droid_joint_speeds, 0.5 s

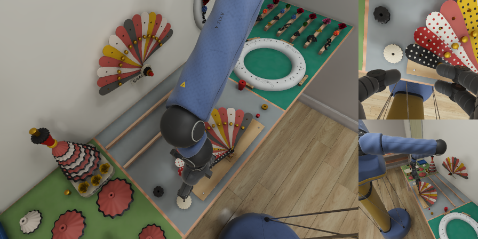R joints 81 13 -118 116 -66 -21 -89, 494 36 889, 1 0 -100, 16 -99 0, 56, tips 0 -40 164, 15 38 165, -15 39 166. Torso joints 914. Base. Camera 377 166 1590, 40 -32 -86, -72 -69 -8

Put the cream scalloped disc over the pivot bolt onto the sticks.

[-0.11, -0.13, 0.15, -0.13, -0.15, 0.00, 1.27, 0.63, 0.000, 0.000, 0.000, 0.000, 0.000, 0.000, 0.000, 0.000, 0.000, 0.000, 0.000, 0.000, 0.000]
